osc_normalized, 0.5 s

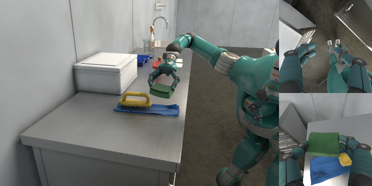R 475 -268 139, 67 53 -52, 61 -79 -2, 78, tips 0 -52 145, 12 43 147, -12 43 146. L 400 159 137, 1 0 -100, -17 -98 0, 50, tips 0 34 145, 12 -33 147, -12 -32 146. Camera 982 408 462, -47 -79 -39, -86 51 0

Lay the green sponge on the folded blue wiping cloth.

[-0.295, -0.061, -0.404, 0.075, -0.120, 0.304, -0.01, 0.000, 0.000, 0.000, 0.000, 0.000, 0.000, 0.000, 0.000, 0.000, 0.000, 0.000, 0.000, 0.000, 0.000, 0.000, 0.21, 0.000, 0.000, 0.000, 0.000, 0.000, 0.000, 0.000, 0.000, 0.000]
